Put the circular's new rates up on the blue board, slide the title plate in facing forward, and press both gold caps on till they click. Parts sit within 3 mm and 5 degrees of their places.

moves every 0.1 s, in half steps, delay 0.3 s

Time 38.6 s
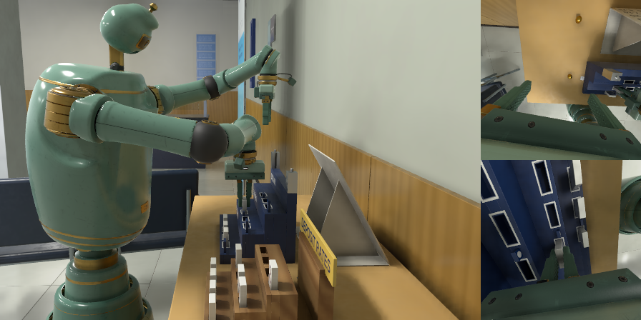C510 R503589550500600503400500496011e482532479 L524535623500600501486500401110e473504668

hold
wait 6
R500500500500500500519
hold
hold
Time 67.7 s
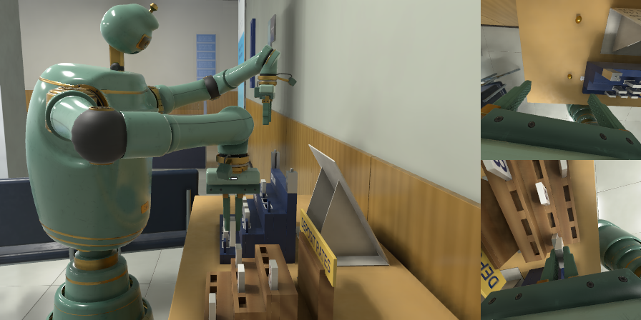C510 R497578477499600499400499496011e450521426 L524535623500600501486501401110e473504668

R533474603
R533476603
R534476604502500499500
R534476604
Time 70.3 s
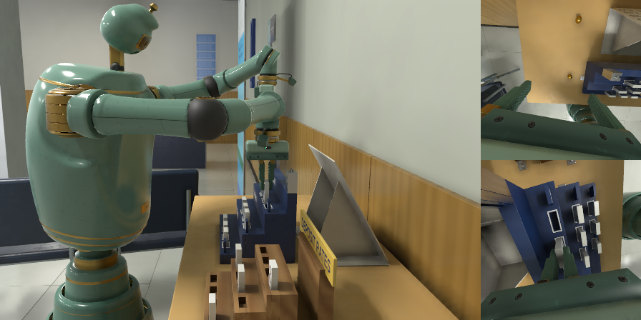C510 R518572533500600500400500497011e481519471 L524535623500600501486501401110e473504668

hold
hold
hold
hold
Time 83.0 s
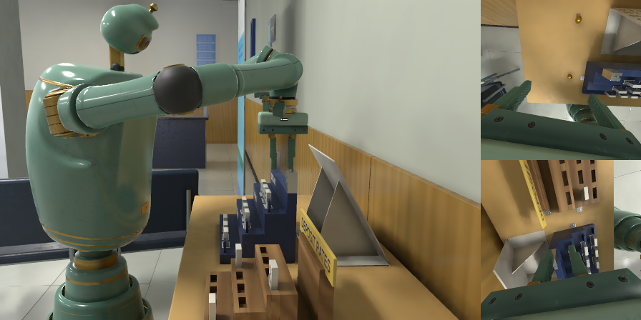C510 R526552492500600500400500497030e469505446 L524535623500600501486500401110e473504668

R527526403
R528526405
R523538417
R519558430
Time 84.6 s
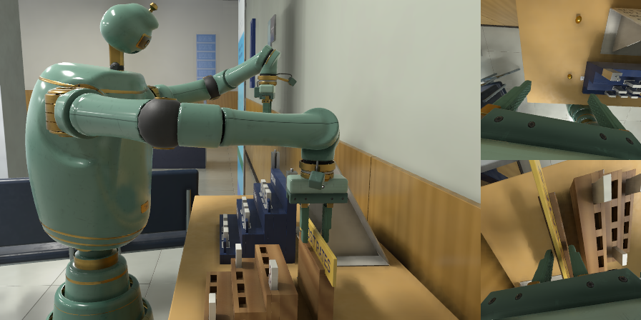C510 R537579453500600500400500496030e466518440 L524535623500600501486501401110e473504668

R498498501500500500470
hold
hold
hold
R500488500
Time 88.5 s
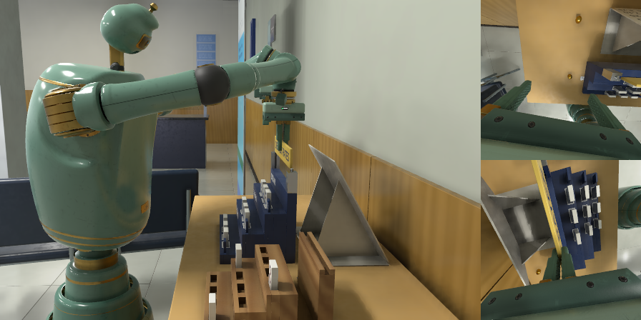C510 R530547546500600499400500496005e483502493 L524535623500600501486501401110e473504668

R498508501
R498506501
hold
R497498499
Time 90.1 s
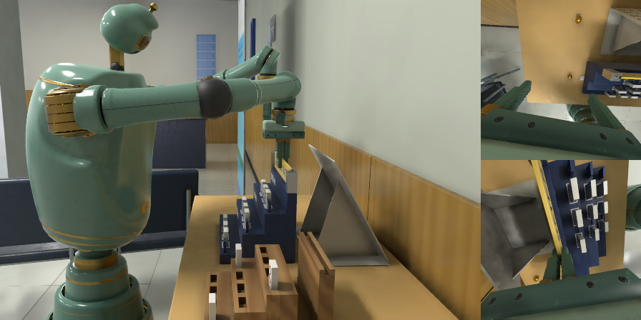C510 R530560546500600499400500496005e484510491 L524535623500600501486501401110e473504668

hold
hold
R500498500500500500500
hold
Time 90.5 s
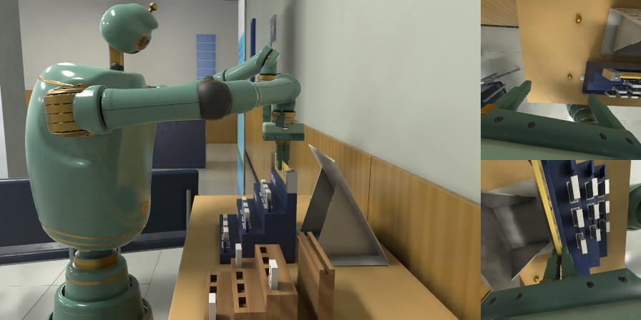C510 R530561546499600500400499496005e484510491 L524535623500600501486501401110e473504668

hold
hold
R499498498500500500525 L494516497500502500495
L489538492500506500485
R498484501 L482564487500510500500
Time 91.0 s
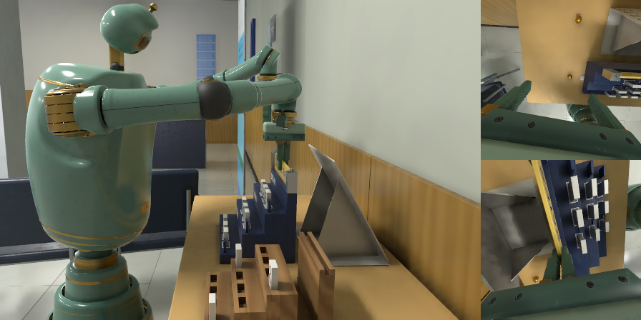C510 R530561546499600500400499496005e484509491 L524535623500600501486501401110e473504668

R498466496500500500504 L475586484500514500489
R495444478 L472594481500516500500
R492434452500500500510 L472594481500516500490
R488448424 L473594480499514498500
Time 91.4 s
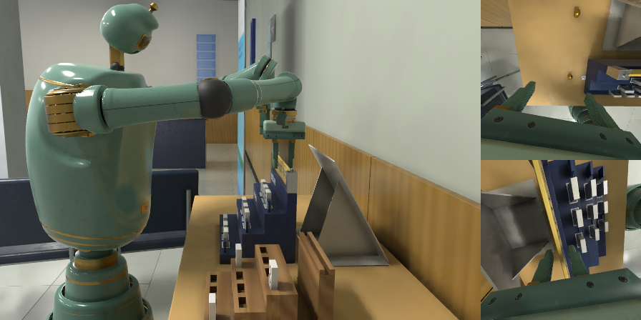C510 R530557546499600500400499496034e483507491 L521548621499600501479501402084e472511671

R488470406500500500509 L473596480499514498489
R488482399 L472592481500516500500
R487482398498502501510 L472592481500516500490
R487482398e474496419 L473594483500514500500
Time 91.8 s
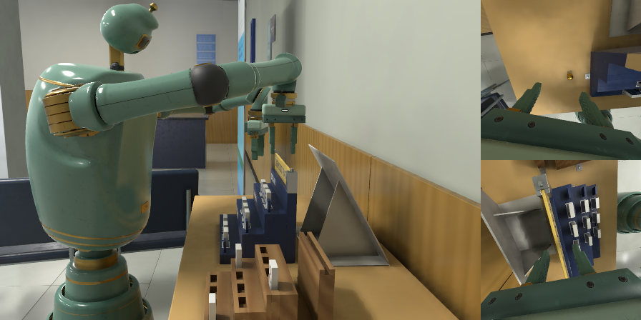C510 R528547531500600500400500496053e481500477 L515569617500600501468501405063e469521673

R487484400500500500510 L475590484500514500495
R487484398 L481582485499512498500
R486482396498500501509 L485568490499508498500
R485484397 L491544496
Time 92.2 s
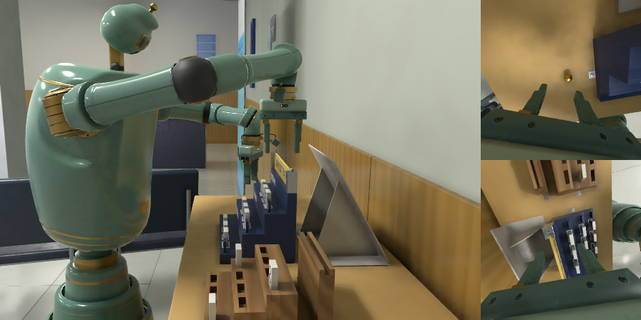C510 R525543509500600500400500497073e475499459 L509590613500600501457501410048e468530672

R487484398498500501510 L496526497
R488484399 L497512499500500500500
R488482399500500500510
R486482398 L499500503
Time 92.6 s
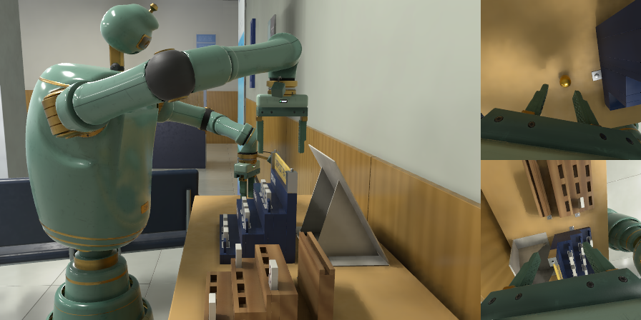C510 R522540487500600500400500497092e465497444 L507601611500600500454500411048e468535672

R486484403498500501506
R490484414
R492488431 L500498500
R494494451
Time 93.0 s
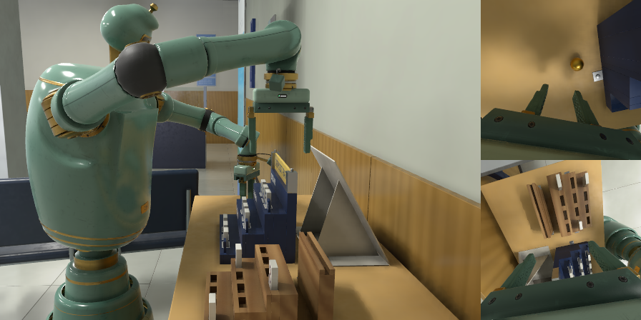C510 R519536465500600500400500497108e455495434 L507602612500600500454500411048e468535672

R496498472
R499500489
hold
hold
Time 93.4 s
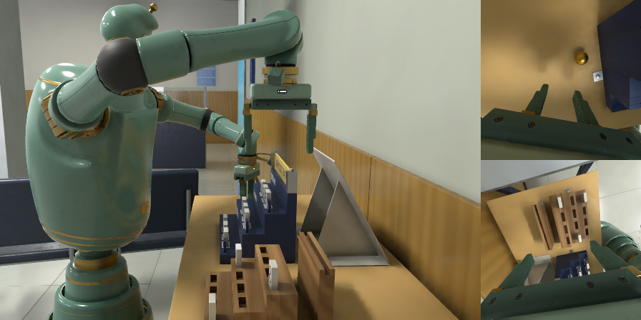C510 R518535454499600500400499497108e451494431 L507601611500600501454500411048e468535672

L518498499499496498500
L543496499498490496500
L570494498499484494500
L590492499498480492500
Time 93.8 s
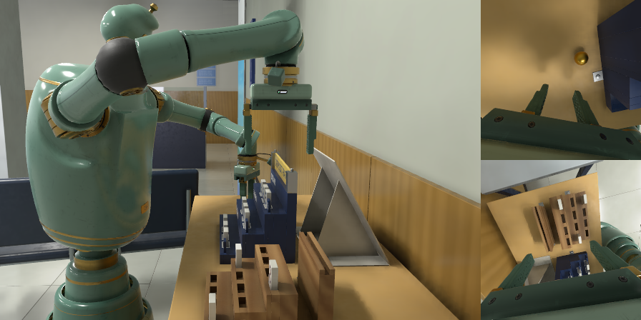C510 R518535453499600499400499497108e451494431 L508601611501600500455500411048e468535671

L602490499497478490500
L604490498499478489500
L602490499499478489500
L602490499499476489500
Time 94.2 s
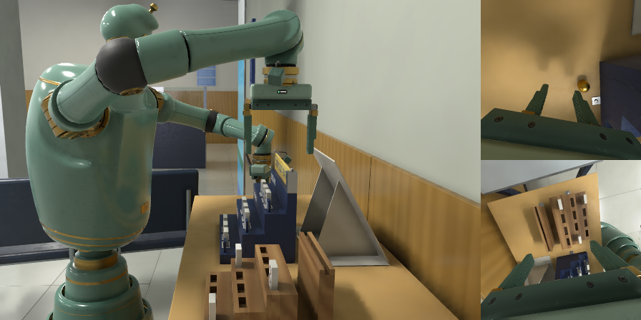C510 R518535453499600499400499497108e451494431 L527600611505600499468501405048e475536665

R497498499 L605490500498476488500
L605490500498478488500
L603490501498476488500
L600492500499476489500
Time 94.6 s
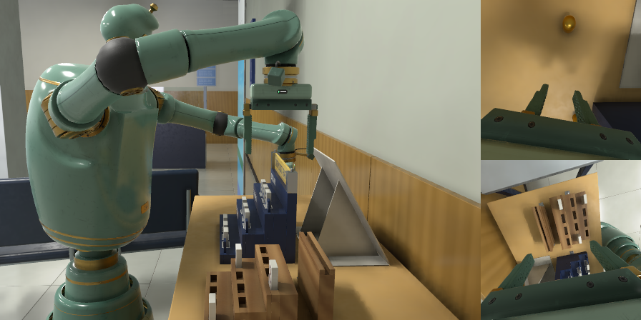C510 R518535453499600499400499497108e451494431 L550598610512599499485501401048e484537654

L584500500500482491500
L565512499500488491500
L538516500501492493500
L513518502
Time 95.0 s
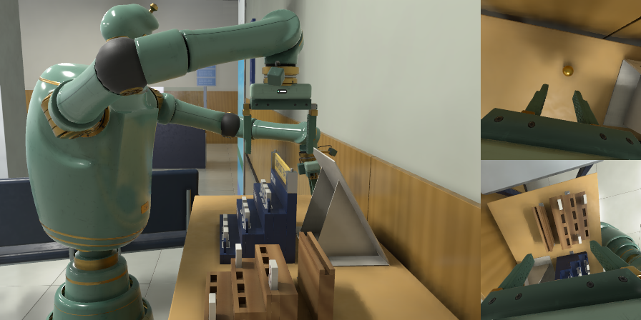C510 R518535453499600499400499497108e451494431 L570598610518598500500500400048e493537637

L501512502
hold
L500500500
hold
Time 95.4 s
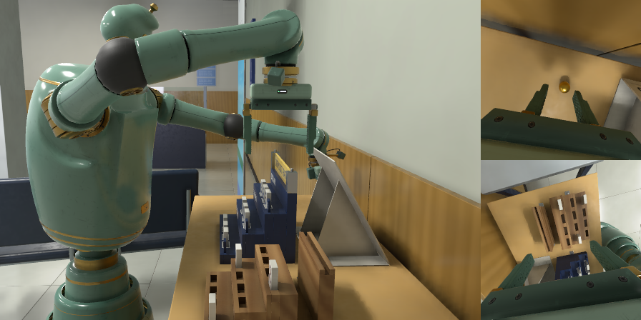C510 R518535453499600499400499497108e451494431 L575601610520598501504500400048e495538631

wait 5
L498498501
hold
hold
L501498493
L502496487
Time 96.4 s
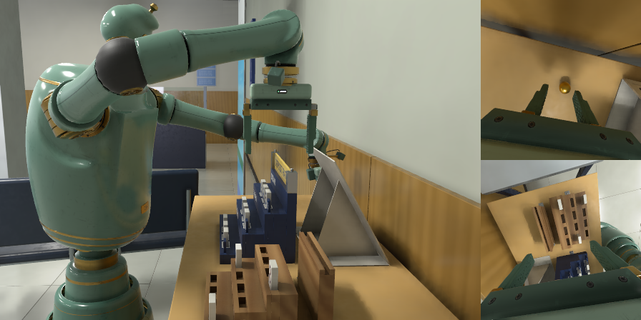C510 R518535453499600499400499497108e451494431 L575601610521598501504500400048e495538631

L502496487
L500498491
L500498496
hold
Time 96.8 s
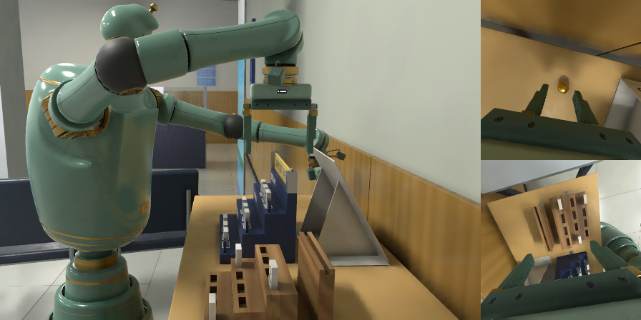C510 R518535453499600499400499497108e451494431 L576601608521598501504500400048e496538629

hold
hold
hold
L500512500
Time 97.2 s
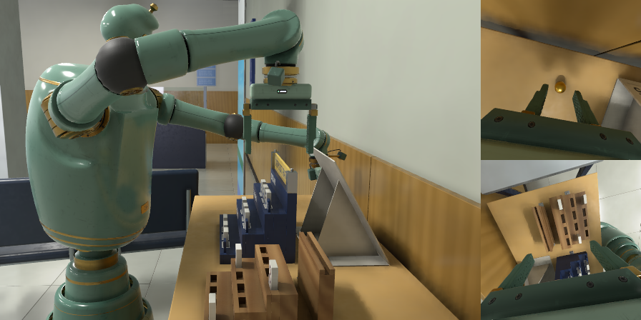C510 R518535453499600499400499497108e451494431 L576601607521598501504500400048e496538629

L499524498
L499532498
L500534500
L500528500
L497518499499500498460
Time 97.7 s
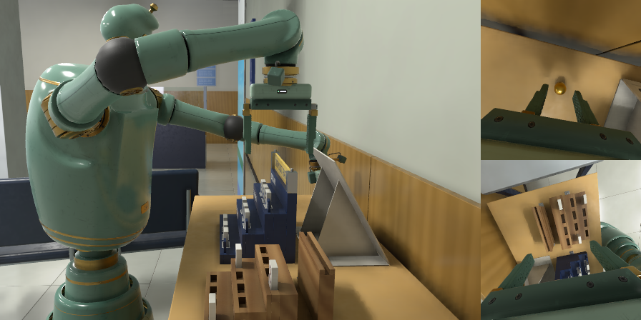C510 R518535453499600499400499497108e451494431 L576605607520598501504500400048e496539626

L497508499499500498460
L499502503500500500460
L500498500500500500475
hold
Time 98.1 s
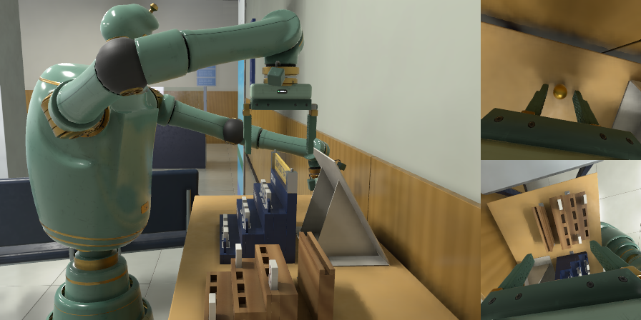C510 R518535453499600499400499497108e451494431 L576610607521598501504500400025e495541625

hold
hold
hold
hold
L500478500
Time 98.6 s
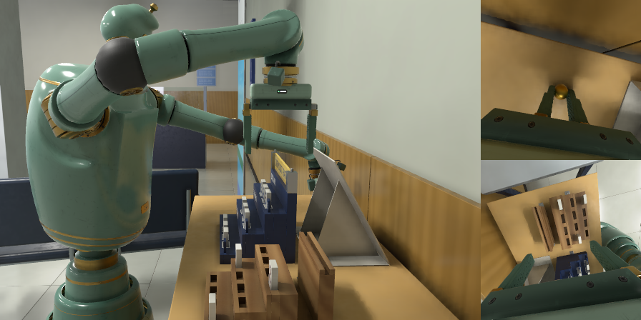C510 R518535453499600499400499497108e451494431 L576610607521598501504500400024e496541625

L500452500
L497424499
L495404496
L495394491e505450522
L493392488
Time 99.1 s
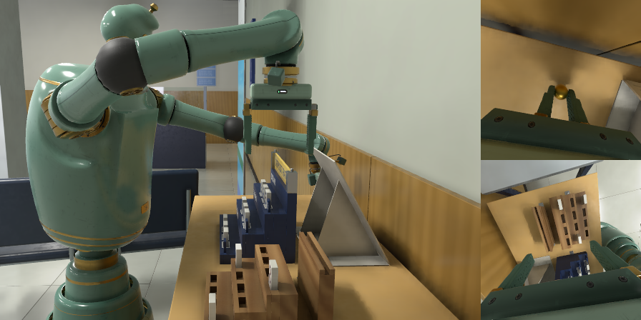C510 R518535453499600499400499497108e451494431 L576601607521598501504500400024e496538629

L491392484
L489394479
L486396471
L484398463501502502500
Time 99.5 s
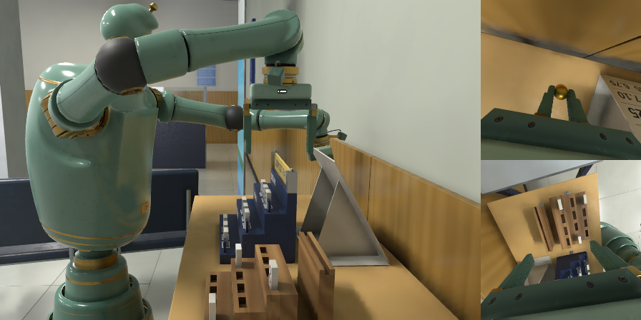C510 R518535453499600499400499497108e451494431 L575578605522598501504500400024e497528633

L479402452499506503500
L476408443498510501500
L471422434500518500500
L468432424500528500500
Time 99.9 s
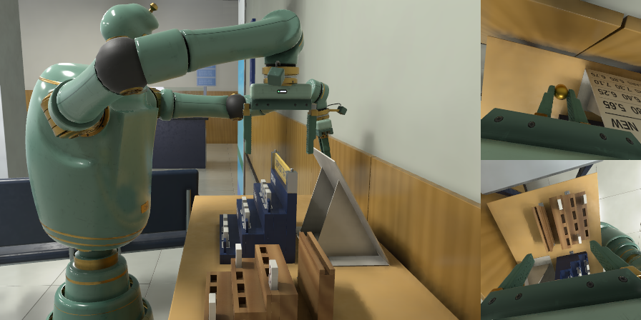C510 R518535453499600499400499497108e451494431 L571556597521598501502500400024e498518631

L465446414501532502500
L461458407501532502500
L458472402500532500500
L455484401498532501500
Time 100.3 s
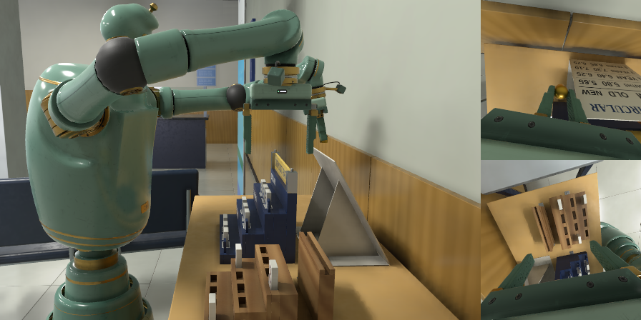C510 R518535453499600499400499497108e451494431 L565541581521598497484500401024e499510626

L455494401498534501500
L457502400500534500500
L457508400500532500500
L456508399500532500500
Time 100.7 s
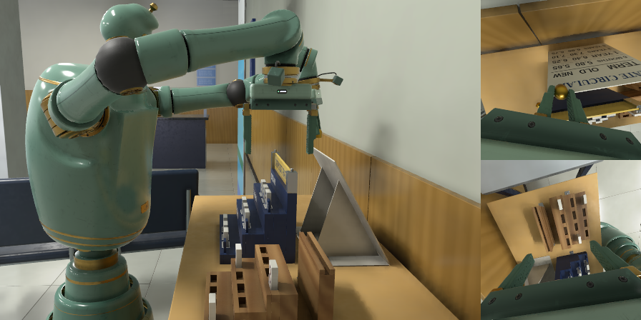C510 R518535453499600499400499497108e451494431 L555537560519598492460500408024e500508616

L457508400498532501500
L457508400498532501500
L455510401500532500500
L456510403499532498500
